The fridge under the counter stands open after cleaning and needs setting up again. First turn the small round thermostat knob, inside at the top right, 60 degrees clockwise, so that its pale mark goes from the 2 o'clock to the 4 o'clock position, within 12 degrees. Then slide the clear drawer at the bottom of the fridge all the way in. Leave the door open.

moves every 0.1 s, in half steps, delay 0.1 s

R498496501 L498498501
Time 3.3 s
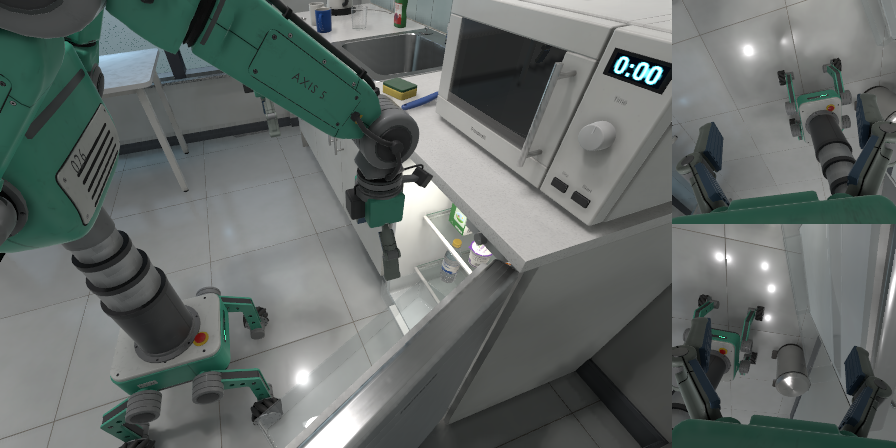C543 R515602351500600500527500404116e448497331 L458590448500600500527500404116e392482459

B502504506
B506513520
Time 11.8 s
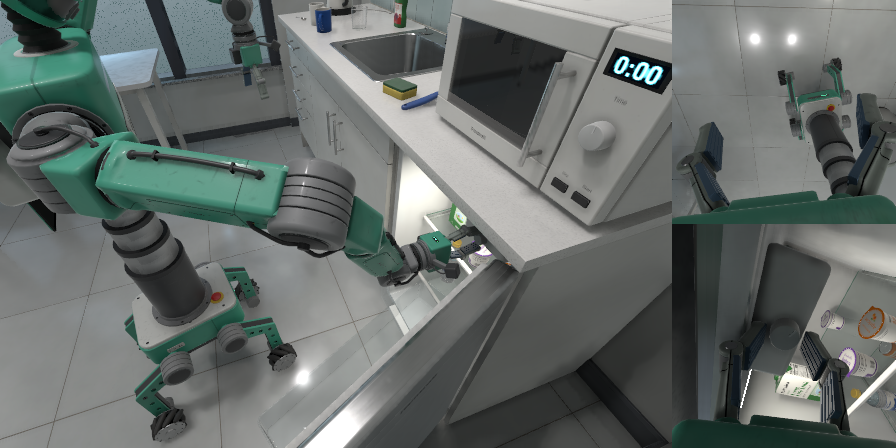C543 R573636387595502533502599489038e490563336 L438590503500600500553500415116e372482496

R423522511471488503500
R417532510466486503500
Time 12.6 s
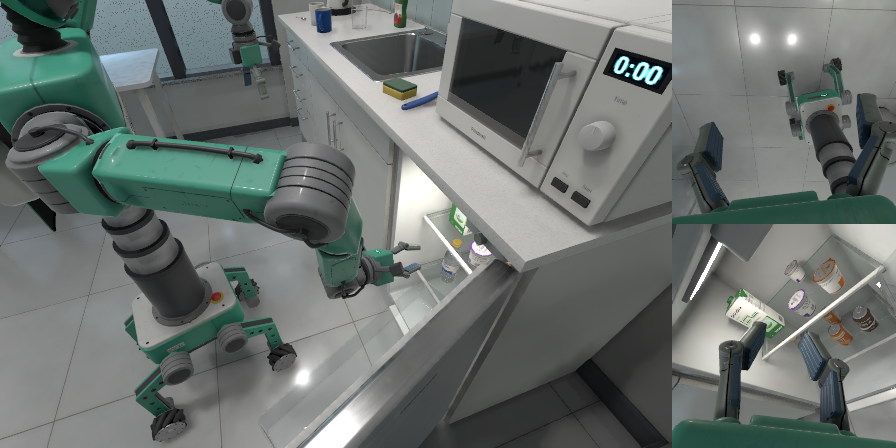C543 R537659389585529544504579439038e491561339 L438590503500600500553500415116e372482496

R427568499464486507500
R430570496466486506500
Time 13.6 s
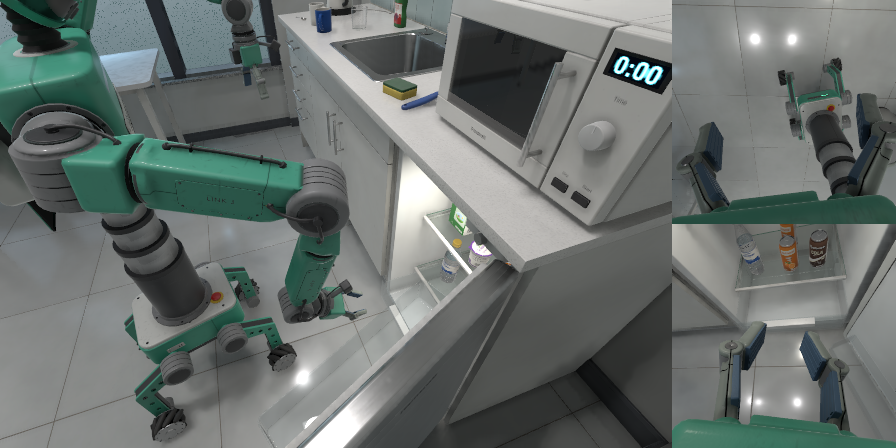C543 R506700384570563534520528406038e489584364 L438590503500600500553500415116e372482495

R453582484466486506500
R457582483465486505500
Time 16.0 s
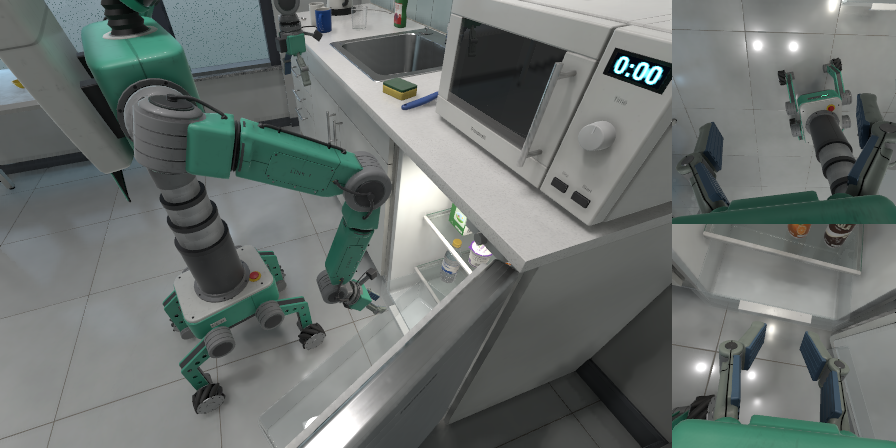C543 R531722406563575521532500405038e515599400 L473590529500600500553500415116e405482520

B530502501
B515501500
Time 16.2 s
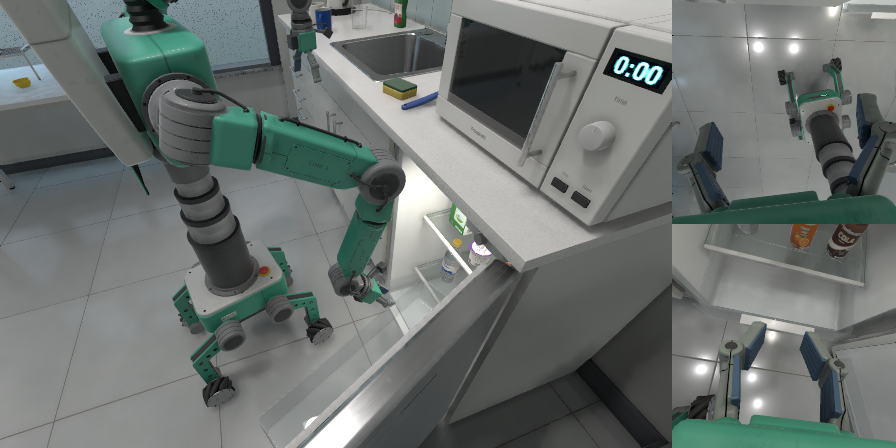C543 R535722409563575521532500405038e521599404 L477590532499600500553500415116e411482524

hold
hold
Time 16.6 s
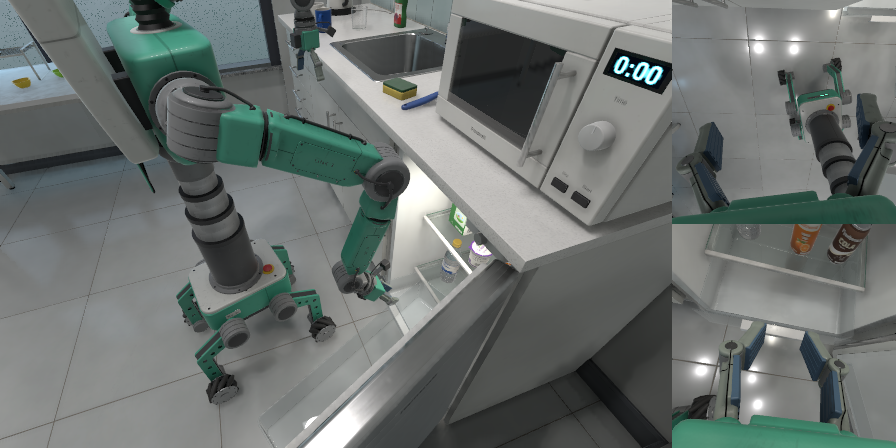C543 R535721409563574521532500405038e522599404 L477590532500600500553500415116e411482524

hold
R498496501
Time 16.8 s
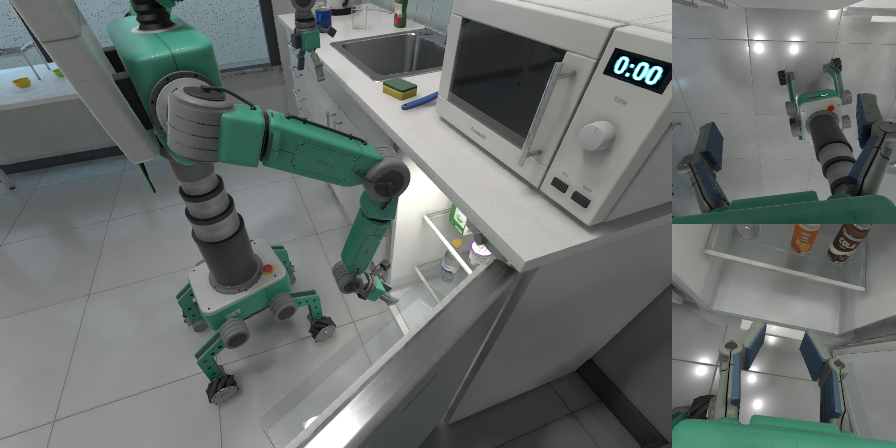C543 R535722409563574521532500405038e521599404 L478590532500600500553500415116e412482524

hold
hold
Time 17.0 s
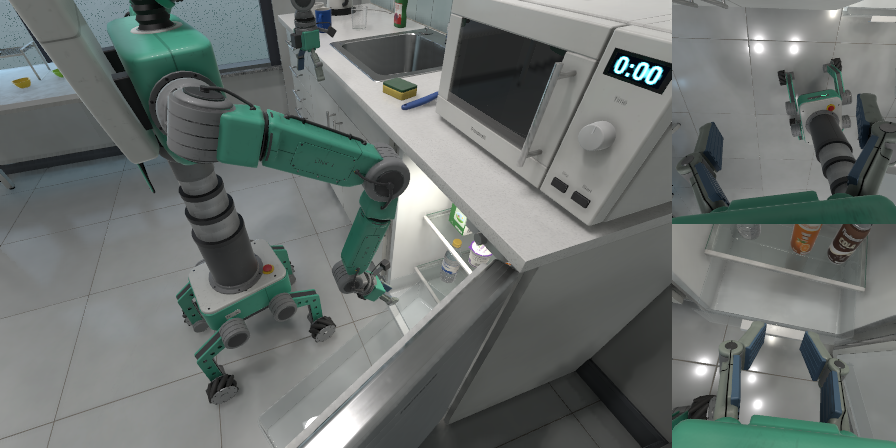C543 R535722409563574521532500405038e521599404 L478590532500600500553500415116e411482524

hold
R498502501e500508500 L497504499e506510501
R498512501e500518500 L497514499e506520501
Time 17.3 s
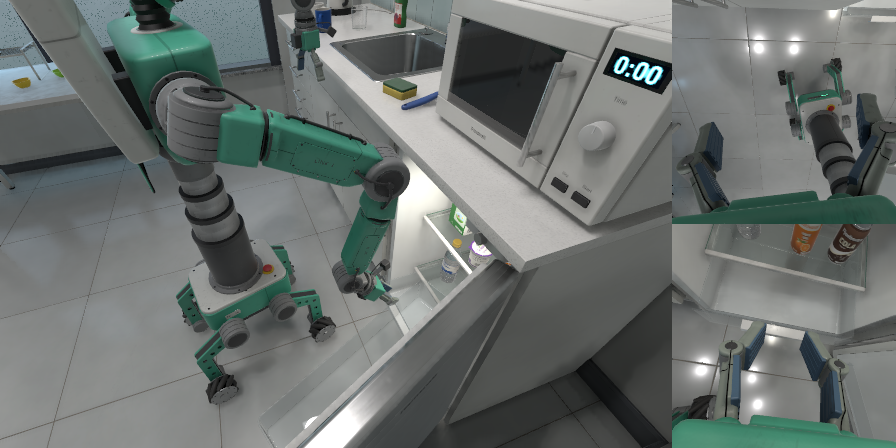C543 R535723409563574521532500405038e521600404 L478591532500600500553500415116e412483524

R499524498e500528500 L498526501e504532502
R499532498e500536500 L498534501e504540502
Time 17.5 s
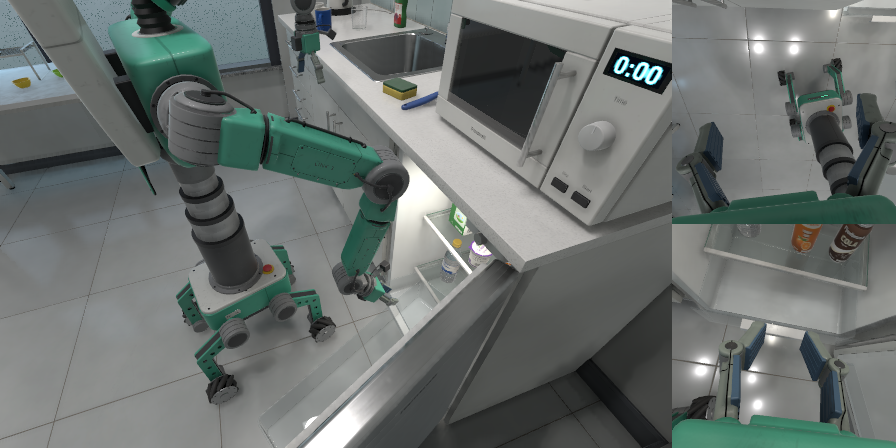C543 R535726409563574521532500405038e521603404 L478595532500600500553500415116e412486524

R498540501e498544501 L496542501e506546501
R498548501e496552501 L496548501e508548502
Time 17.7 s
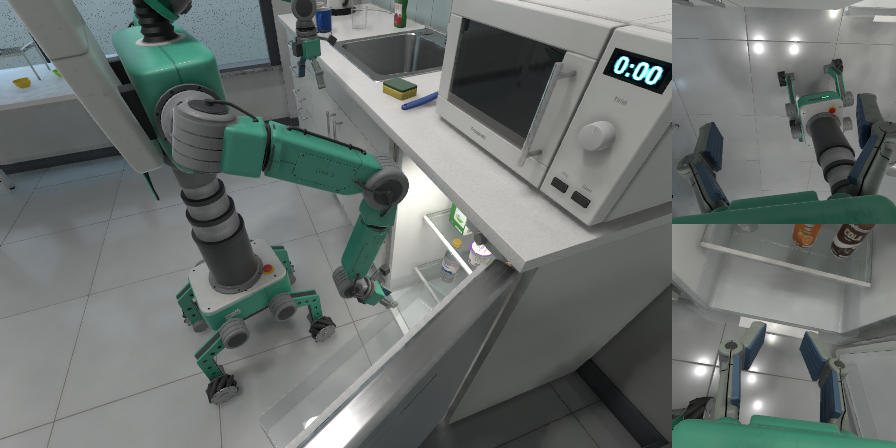C543 R535731409563574521532500405038e521607405 L477600532500600500553500415116e412490524

R498550501e494552499 L498550501e511548502
R497540499e497544499 L498540501e507544503
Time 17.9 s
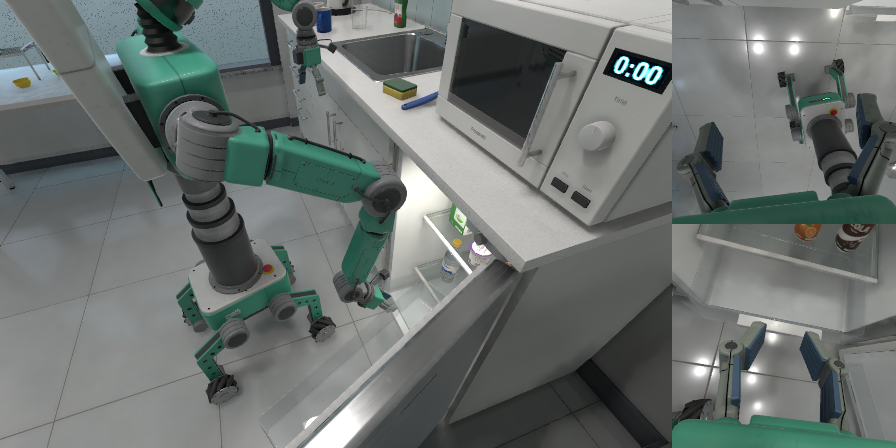C543 R535736409563574521532500405038e521613404 L478604532500600500553500415116e413495524

R499534498e500538500 L497536499e504542502
R500536500e500540500 L497536499e504542502
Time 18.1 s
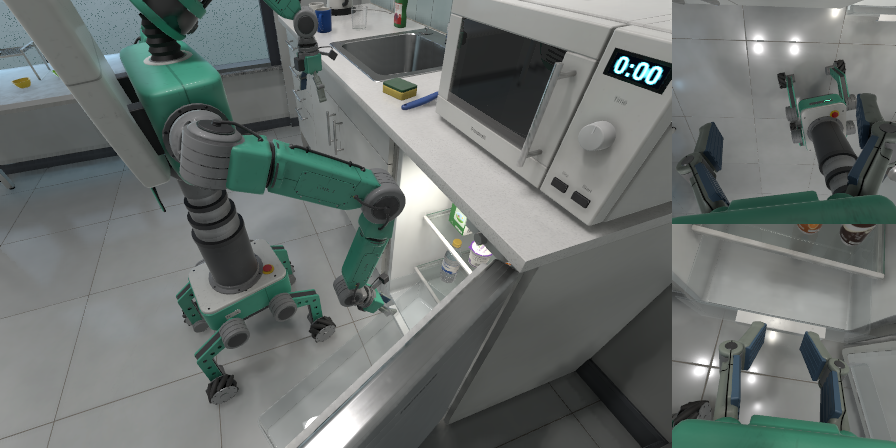C543 R535740409563574521532500405038e521617404 L478609532500600500553500415116e412499525

R500536500e500540500 L497536499e506544501
R498536501e500540500 L498538501e504544499
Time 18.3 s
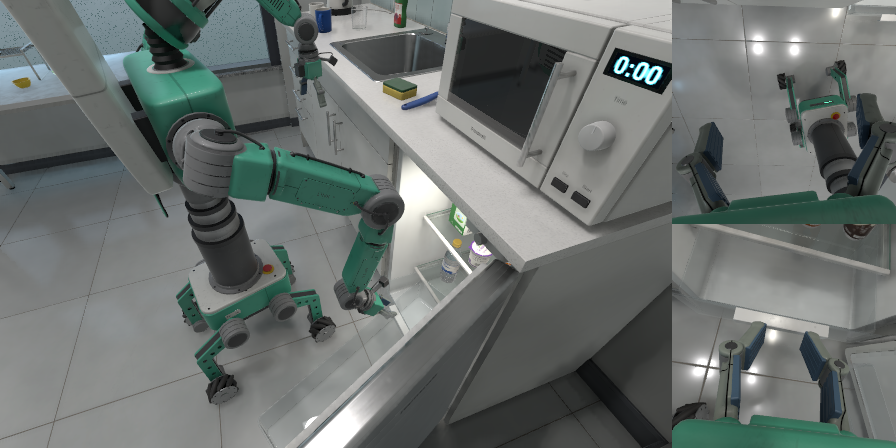C543 R535746409563574521532500405038e521622404 L478614532500600500553500415116e413504525

R498534501e500540500 L497536502e503544501
R499538498e500542500 L497538502e504544502
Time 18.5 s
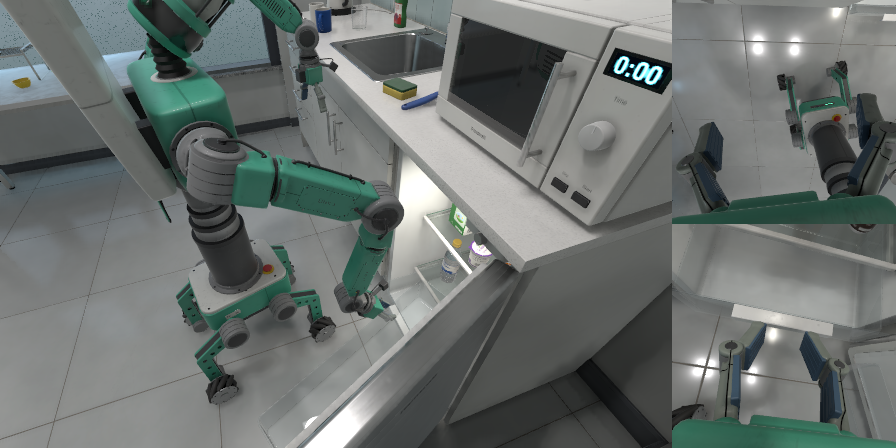C543 R535750409563574521532500405038e521626404 L478618532500600500553500415116e413508524

R499536498e500540500 L497536499e504544502
R498536501e500542500 L497538499e504544502
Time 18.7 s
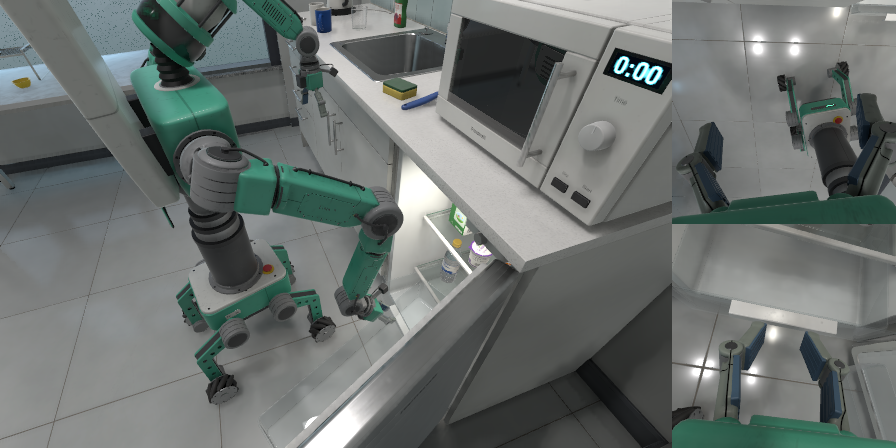C543 R535754409563574521532500405038e521631404 L478623532500600500553500415116e412513524

R498538501e500542500 L497540499e506544501
R500536500e500540500 L498538501e504544502
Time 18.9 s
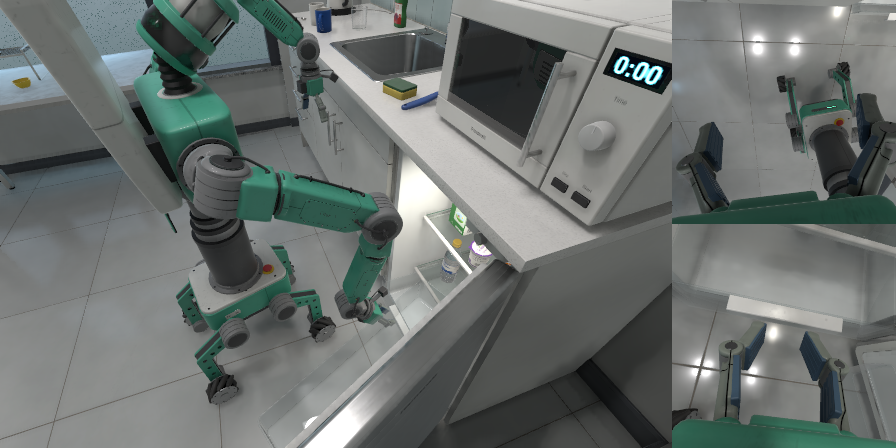C543 R535758409563574521532500405038e521635404 L477626532500600500553500415116e413517524

R500538500e500542500 L498538501e504544502
R500536500e500542500 L497536499e503544501
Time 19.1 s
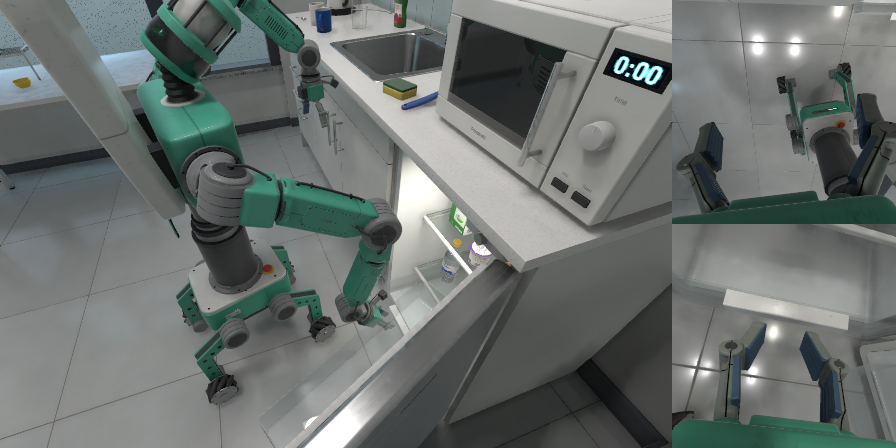C543 R535764409563574521532500405038e521640404 L478632532500600500553500415116e413522525

R497536499e500542500 L497538499e503544501
R500536500e500542500 L498538501e506544501
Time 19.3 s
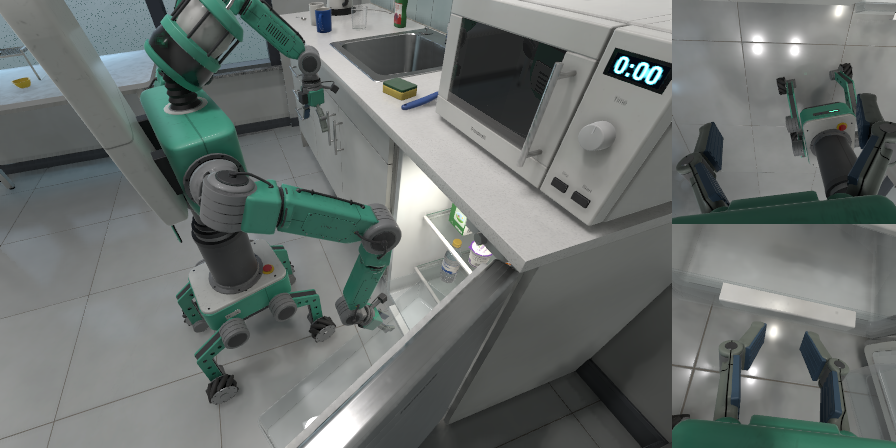C543 R535767409563574521532500405038e521644404 L478635532500600500553500415116e412526524

R500538500e498542501 L498538501e506544501
R498538501e498542501 L498538501e504544502
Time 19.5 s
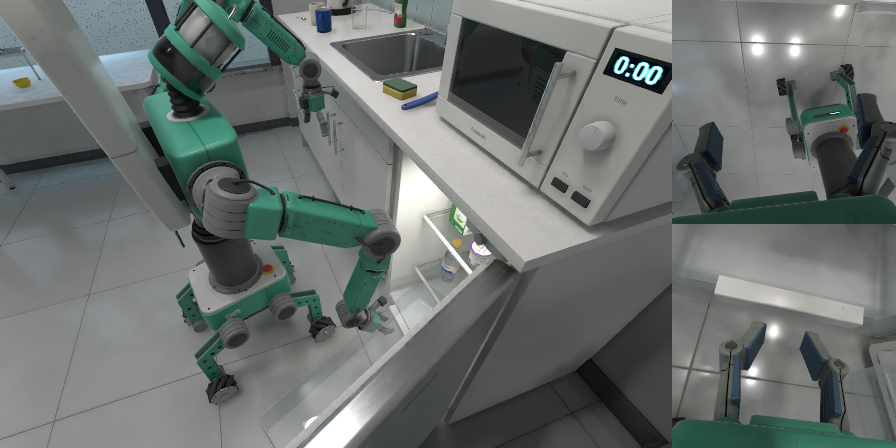C543 R535772409563574521532500405038e521649404 L478641532500600500553500415116e413531524

R498532501e503538501 L497534499e501542502
R500524500e506530501 L497526499e496540501
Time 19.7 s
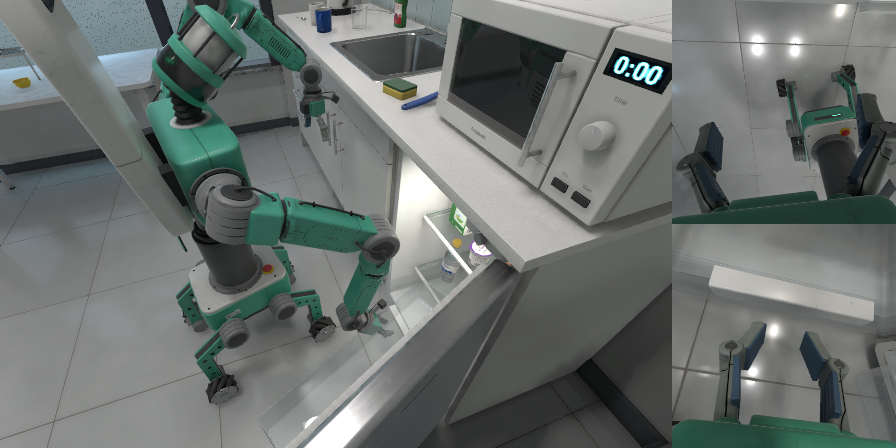C543 R535776409563574521532500405038e521653404 L478645532500600500553500415116e412535525

R500514500e504520499 L497514499e498526501
Le503512501
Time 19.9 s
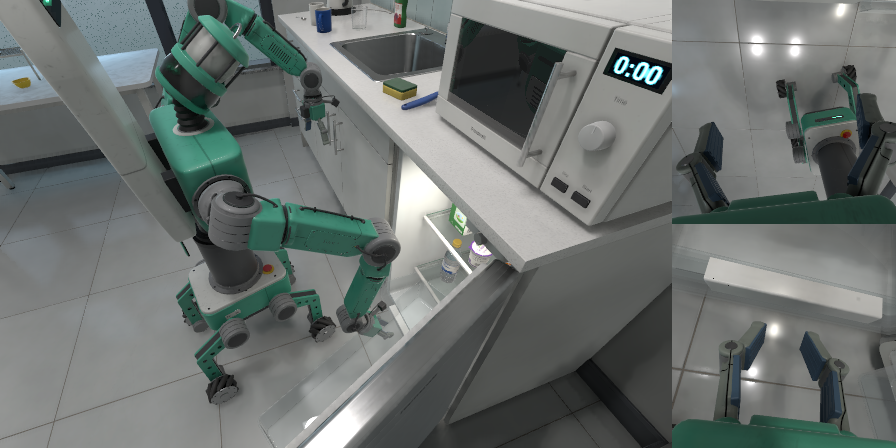C543 R535777409563575521532500405038e521655404 L478646532500600500553500415116e411538524

hold
hold
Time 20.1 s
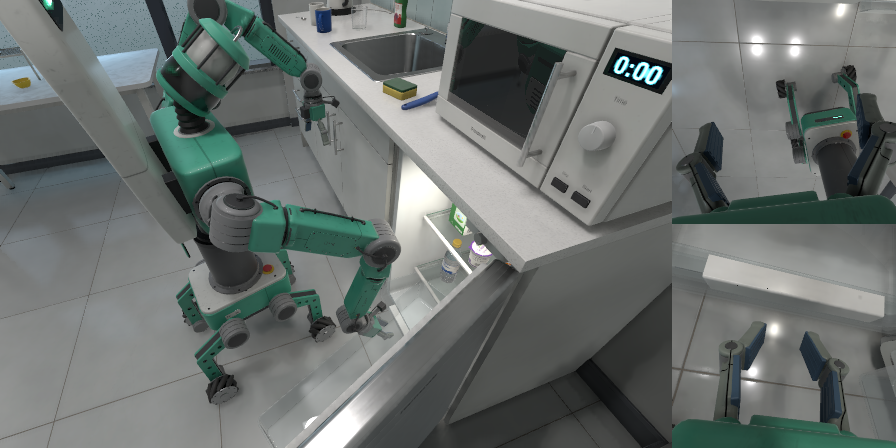C543 R535777409563574521532500405038e522655404 L478646532500600500553500415116e411538524

R519514507
R539528512500502500500
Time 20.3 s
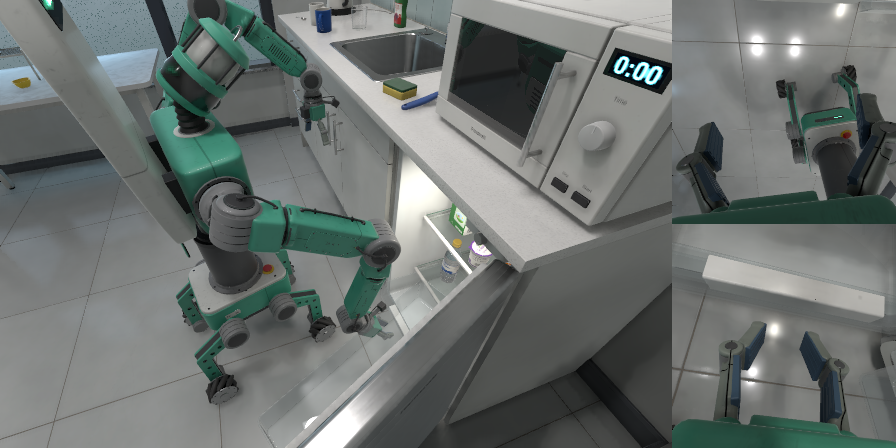C543 R538780410563574521531500405038e521656404 L477646532500600500553500415116e411538524

R543522514
R538508513
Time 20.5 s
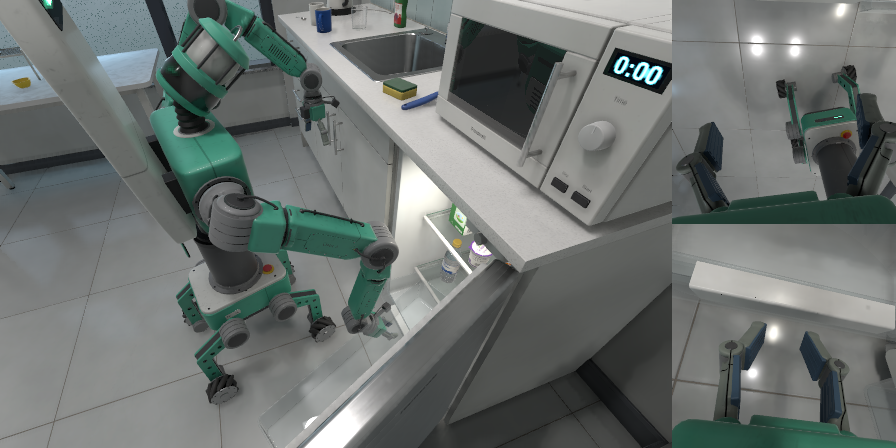C543 R543782412563574521531501405038e520658405 L478646532500600500553500415116e411538524

R541498514
R546496515
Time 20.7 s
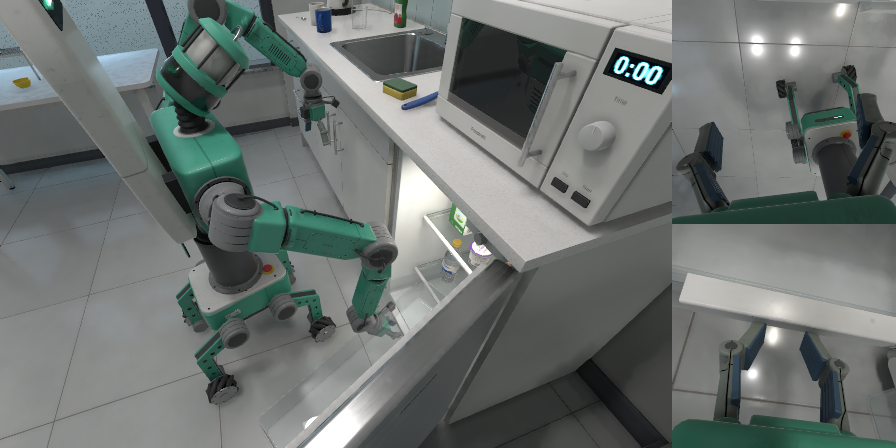C543 R545783412563575521531500405037e520658405 L477646532500600500553500415116e411538524

R560494517
R567494520 L498498501
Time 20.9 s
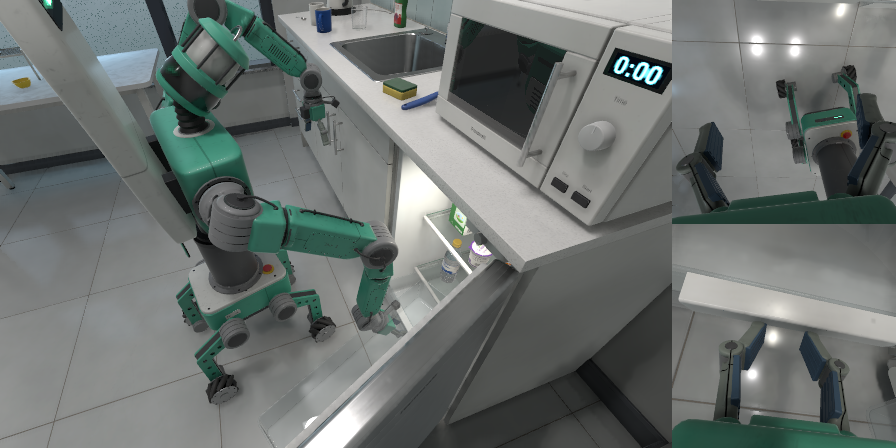C543 R553783415563575521531500405038e520657405 L477646532500600500553500415116e411538524

R571494522
R571494522
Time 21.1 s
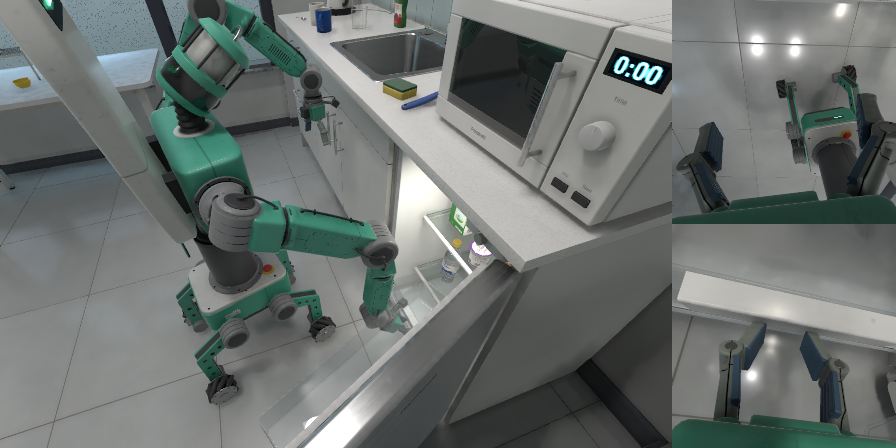C543 R560783417563575521531500405038e520657405 L478646532500600500553500415116e411538524

R568492522
R568492522
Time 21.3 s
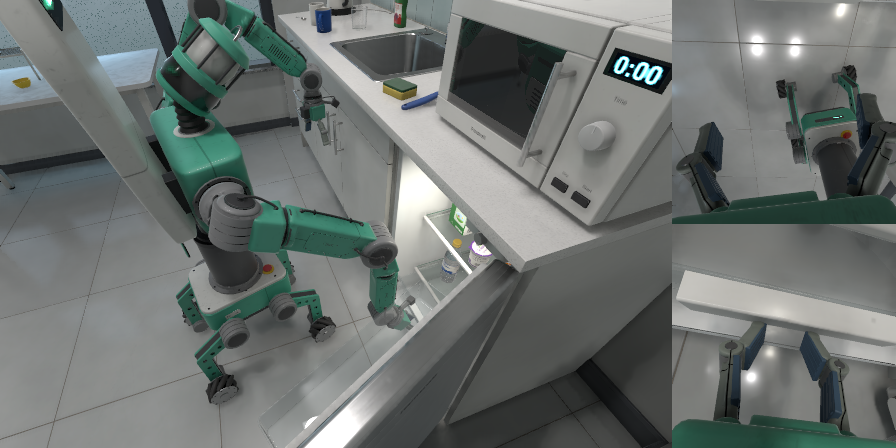C543 R565783419563575521531500405038e520658405 L478646532500600500553500415116e411538524

R569492524
R568492522
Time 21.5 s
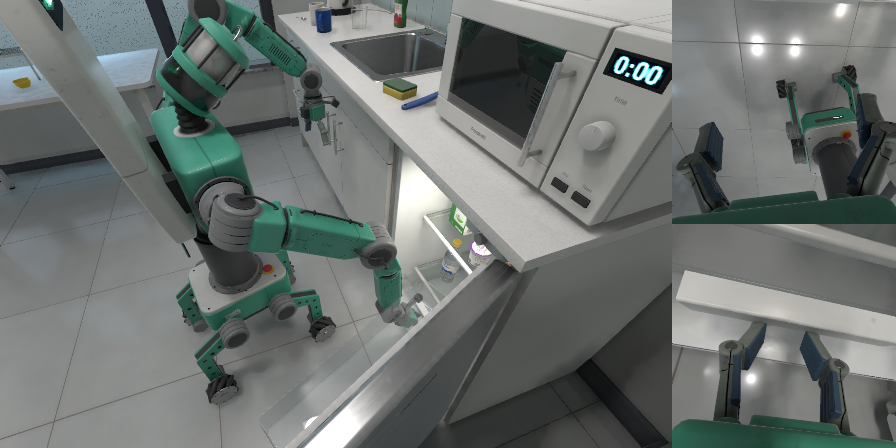C543 R574783422563575521531500405038e519659406 L478646532500600500553500415116e411538524

R554492516
R539492512
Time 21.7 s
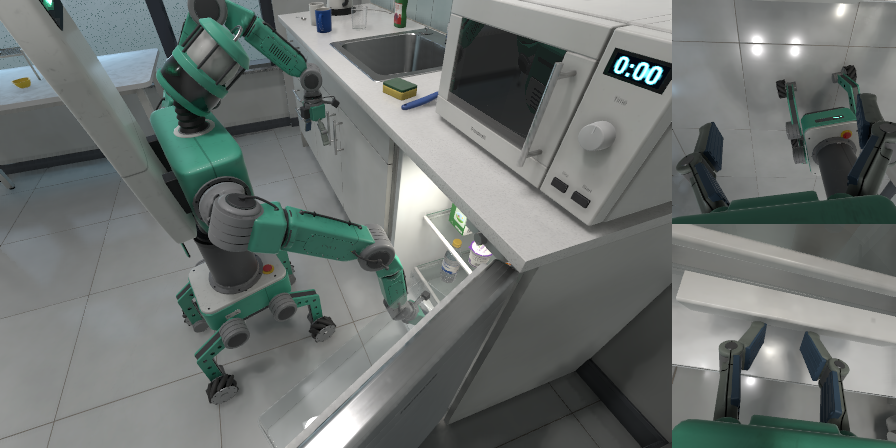C543 R579783423563575521531500405038e518661405 L478646532500600500553500415116e411538524

R522492507
hold
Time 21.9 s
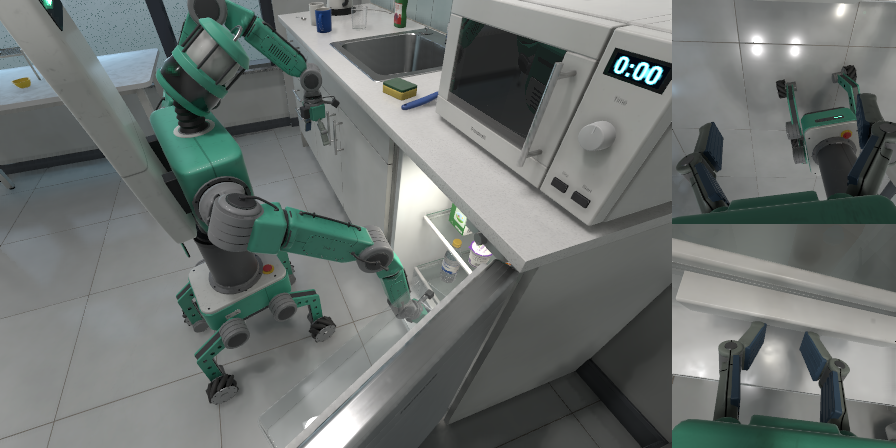C543 R579783423562576521531500405038e517662405 L477646532500600500553500415116e411538524

hold
hold
R493486500502500496508
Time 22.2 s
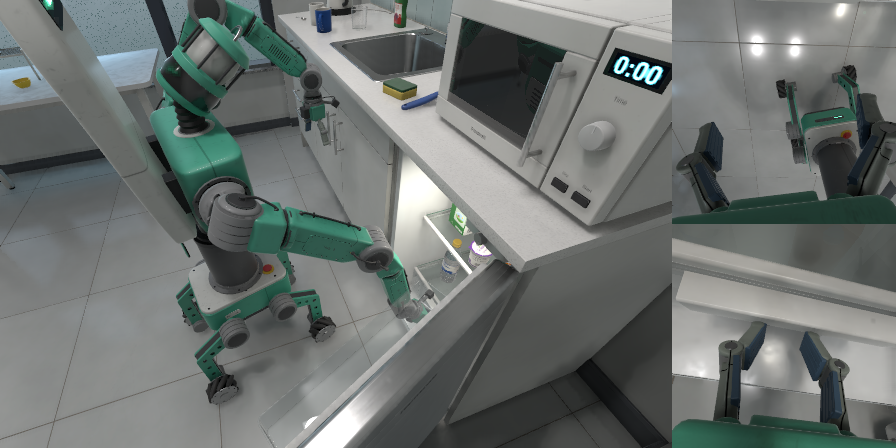C543 R579783423562576521531500405038e517662405 L477646532500600500553500415116e411538524

R468480495502500496532
R439478488
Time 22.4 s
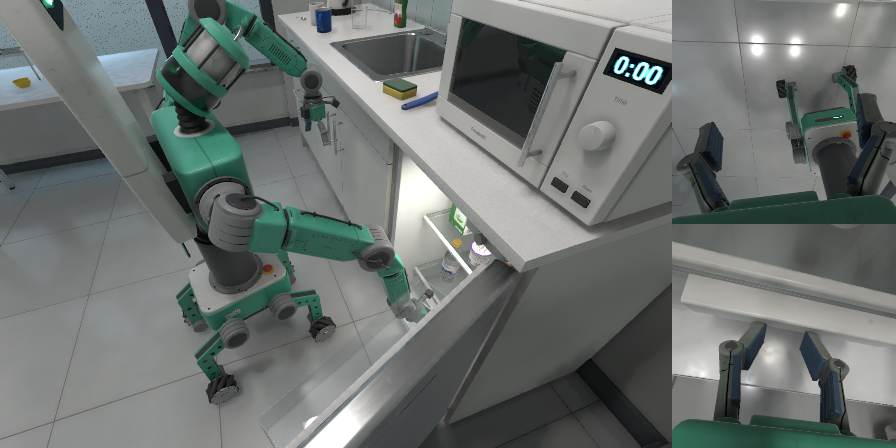C543 R575780423563574521531501405040e519659406 L478646532500600500553500415116e412538524

R424476484
R419472484
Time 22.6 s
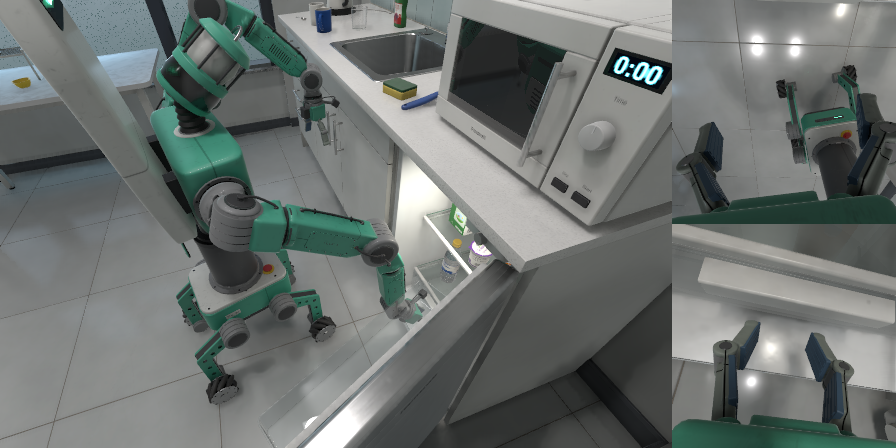C543 R569779421563574521531501405070e521654407 L478646532500600500553500415116e412538524

R419474484
R432478485
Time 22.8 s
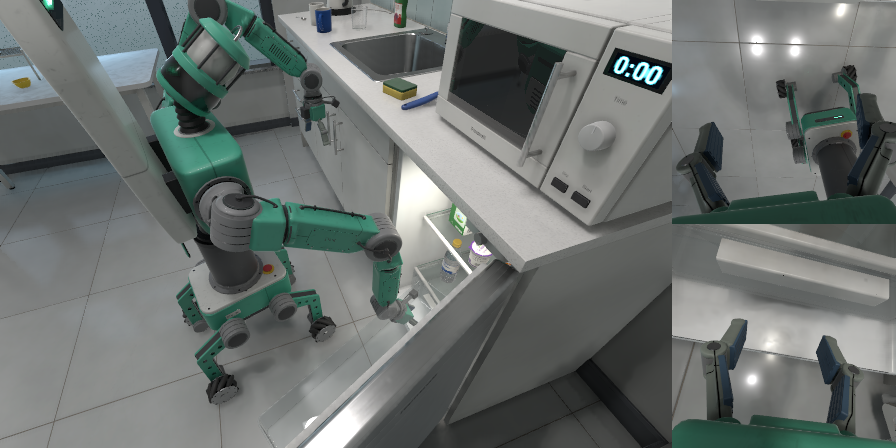C543 R561776420564574521531501405070e523651407 L478646532500600500553500415116e412538524

R446484488
R469488494
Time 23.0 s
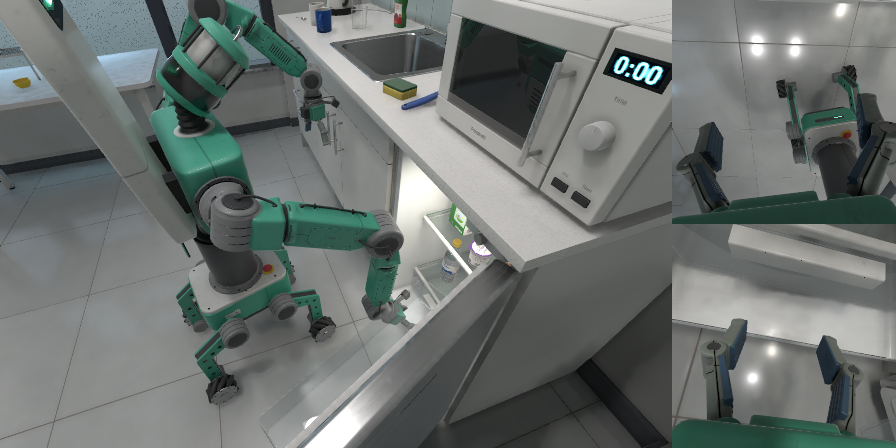C543 R555774418564574521531501405070e523649408 L478646532500600500553500415116e412538524

R489494498
hold
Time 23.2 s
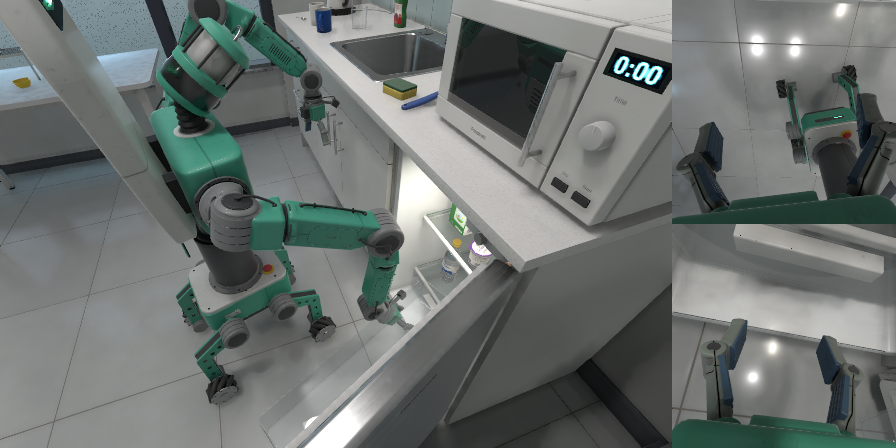C543 R553774418564574521531501405070e524649408 L478646532500600500553500415116e411538524

hold
hold
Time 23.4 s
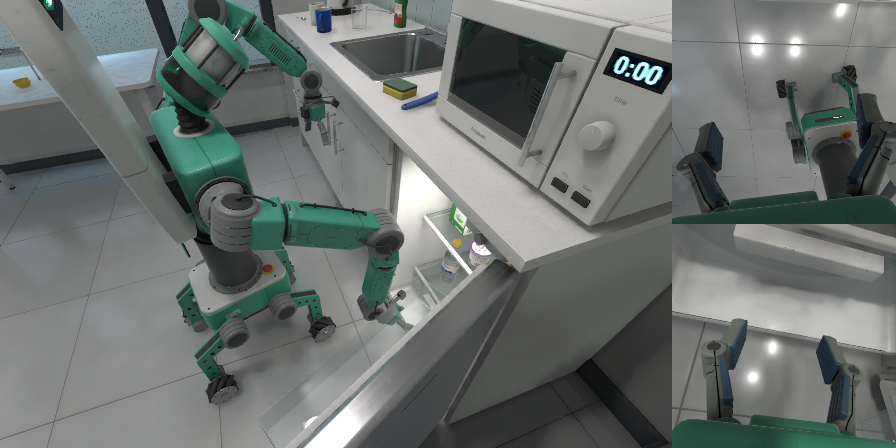C543 R553774418563574521531501405070e524649408 L478646532500600500553500415116e411538524

hold
hold
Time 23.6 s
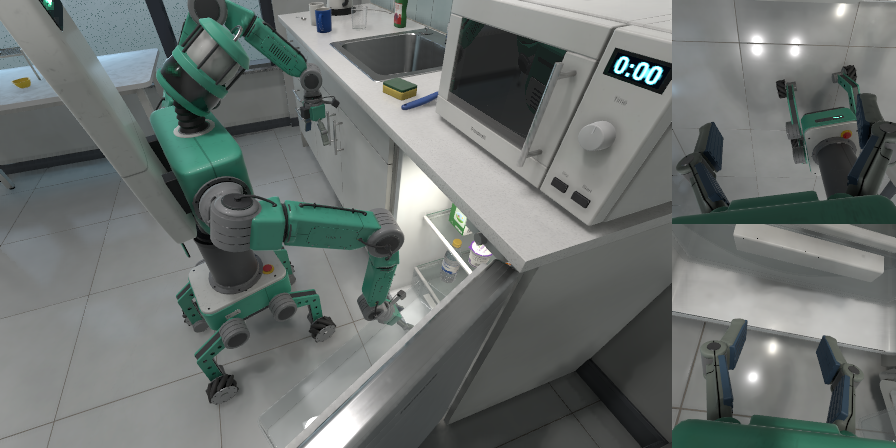C543 R553774418563574521531501405070e524649408 L478646532500600500553500415116e411538524

hold
hold
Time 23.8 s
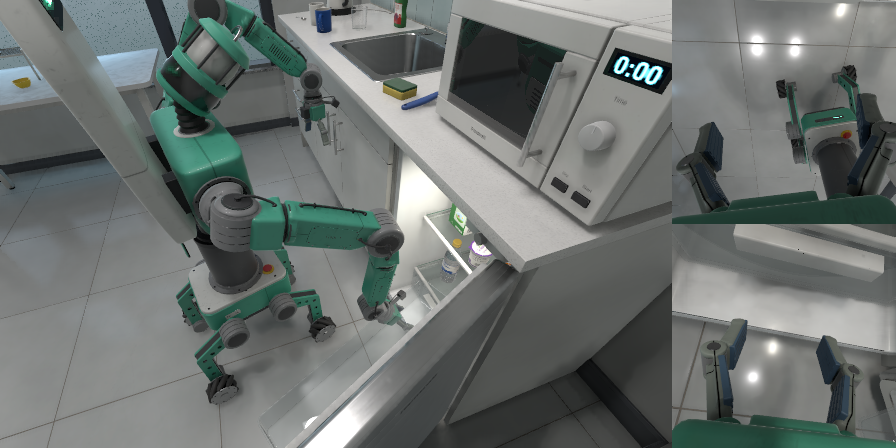C543 R553774418563574521531501405070e524649408 L478646532500600500553500415116e412538524

hold
hold
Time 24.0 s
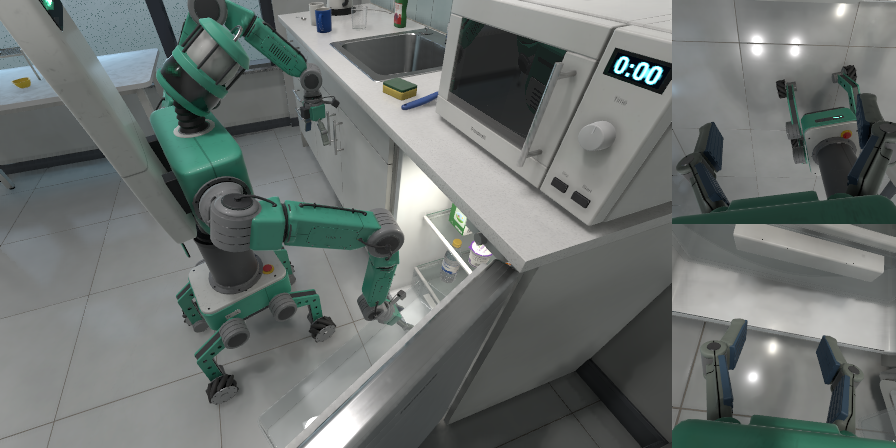C543 R553774418563574521531501405070e524649408 L478646532500600500553500415116e412538524

done
